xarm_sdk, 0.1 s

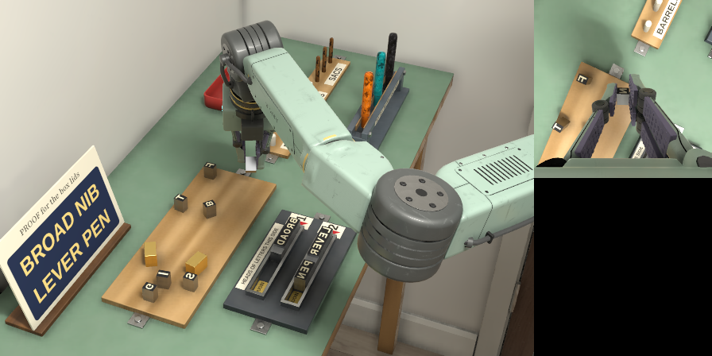R 658 -222 873, -2 -34 -94, -100 6 0, 16. Base. Camera 753 870 1685, -9 -78 -62, -99 10 1
arm.set_servo_cartesian([658.4, -222.4, 873.0, -179.7, -20.2, -93.8])
arm.set_gripper_position(113)
base.move(0.0, 0.0, 0.0)

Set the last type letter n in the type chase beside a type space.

arm.set_servo_cartesian([658.6, -219.5, 873.4, -179.8, -31.7, -92.0])
arm.set_gripper_position(74)
